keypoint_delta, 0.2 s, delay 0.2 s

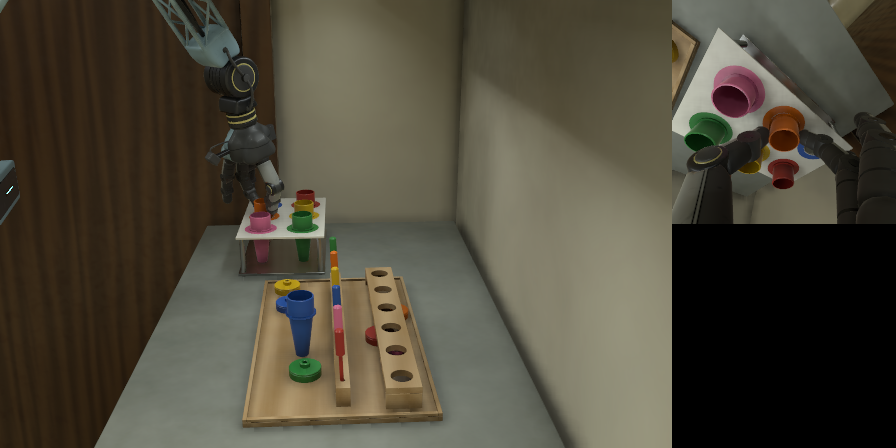R -165 449 1437, 16 98 15, -64 -2 77, 35, tips 0 -30 175, 30 99 175, 0 28 177, -30 95 176. Camera 570, -1 33 94, 100 2 0

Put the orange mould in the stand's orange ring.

R500507500503500496497500503t500499500i500500500m500501500r500500500
